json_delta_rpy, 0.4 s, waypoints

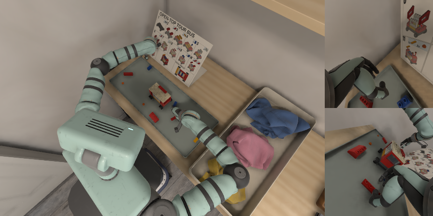R 475 51 29, 1 3 -100, 24 97 3, 15, tips 14 20 90, 14 58 92, 5 37 63. L 609 488 83, 0 0 -100, 7 -100 0, 15, tips 14 -20 91, 14 -59 92, 5 -36 62. Base. Camera 227 -146 897, 24 31 -92, 72 -69 -4

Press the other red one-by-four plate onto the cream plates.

{"right": {"position": {"x": 0.5, "y": -2.0, "z": -0.9}, "rotation": {"roll": 0.1, "pitch": 0.0, "yaw": 0.0}, "thumb": {"thumb_x": 0.0, "thumb_y": 0.6, "thumb_z": 0.2}, "index": {"index_x": -0.6, "index_y": -0.2, "index_z": 0.1}, "middle": {"middle_x": 0.0, "middle_y": -0.3, "middle_z": 0.0}}, "left": {"position": {"x": 0.6, "y": -0.9, "z": 0.3}, "rotation": {"roll": 0.0, "pitch": 0.0, "yaw": -0.1}, "thumb": {"thumb_x": 0.0, "thumb_y": 0.5, "thumb_z": 0.2}, "index": {"index_x": 0.0, "index_y": 0.7, "index_z": -0.1}, "middle": {"middle_x": 0.0, "middle_y": -0.1, "middle_z": -0.6}}}
